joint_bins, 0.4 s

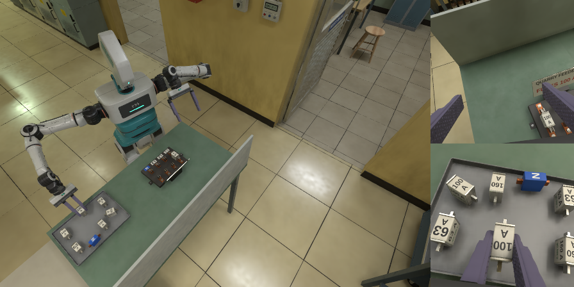R joints 78 105 -91 100 -75 45 -26, 421 -557 74, 55 13 -83, 24 -97 0, 29. L joints 116 50 -66 123 -89 106 71, 433 201 372, 61 0 -79, 0 -100 0, 128. Torso joints 398. Base. Camera 1267 -316 1358, -46 40 -79, 64 77 2

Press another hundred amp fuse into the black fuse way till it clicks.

139 133 147 168 99 150 181 0 128 128 128 128 128 128 128 255 128 128 128 128
